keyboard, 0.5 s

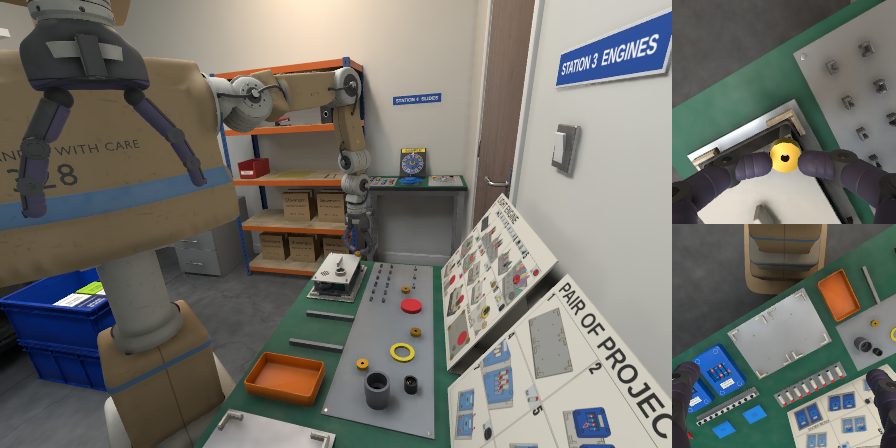R -228 59 319, 0 100 0, 75 0 66, 126, tips 0 -74 146, 0 74 147. L 44 442 915, -1 100 1, 74 1 -68, 17, tips 0 18 130, 0 -16 131. Base. Camera 1287, -2 34 94, 100 7 0

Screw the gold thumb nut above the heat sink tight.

L> r1 e32 x15
